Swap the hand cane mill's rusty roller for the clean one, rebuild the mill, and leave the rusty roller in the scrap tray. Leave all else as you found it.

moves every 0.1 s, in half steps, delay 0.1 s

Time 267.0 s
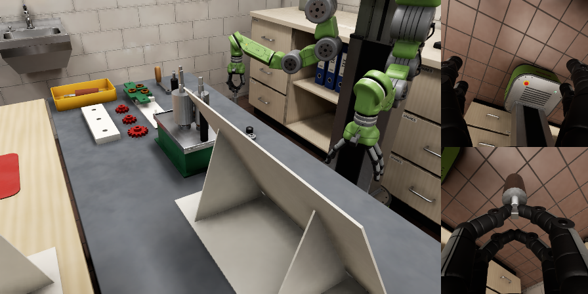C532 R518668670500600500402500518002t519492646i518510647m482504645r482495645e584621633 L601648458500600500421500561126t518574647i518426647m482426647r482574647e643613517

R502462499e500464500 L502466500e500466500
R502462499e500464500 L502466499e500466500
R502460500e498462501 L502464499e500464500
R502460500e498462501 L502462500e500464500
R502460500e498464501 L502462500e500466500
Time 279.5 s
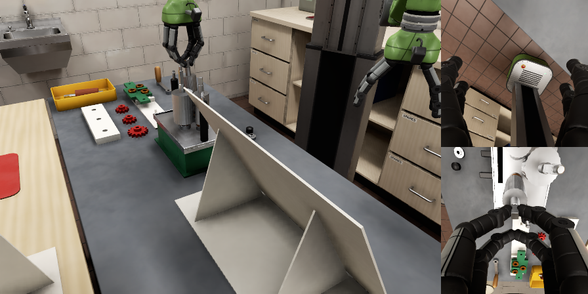C532 R475568464500600500417500444002t518492646i518510647m482504645r482495645e519526525 L592576410500600500407500536126t518574647i518426647m482426647r482574647e616539479

hold
R503496502
R503496499
R501498498
R500500500
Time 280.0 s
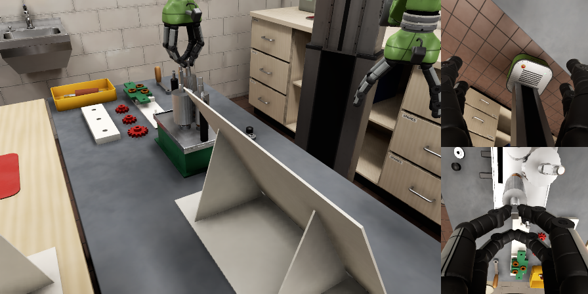C532 R475568463500600500417500445002t518492646i518510647m482504645r482495645e519526525 L592576410500600500407500536126t518574647i518426647m482426647r482574647e616539479

R502504501
R502506504
R503504502
R505502499
R506502494i499455465
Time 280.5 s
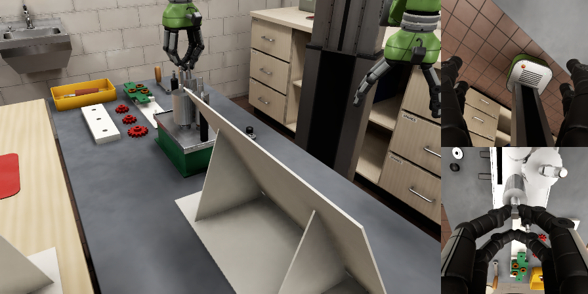C532 R476570463500600500417500445002t518492646i518510647m482504645r482495645e519527524 L592576410500600500407500536126t518574647i518426647m482426647r482574647e616539479

R506502494i499455465
R507502495t501530481i499455465
R508502493i499455465
R507502495i499455465
R507502495t500530481i499455465
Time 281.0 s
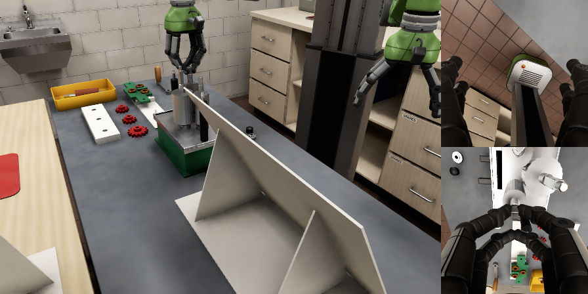C532 R477572461500600500417500444002t519492646i518510647m482504645r482495645e519528523 L592576410500600500407500536126t518574647i518426647m482426647r482574647e616539479

R505502496i499455465
R504504498i499455465
R502504501i499455465
R502502504i499455465
Ri499455465
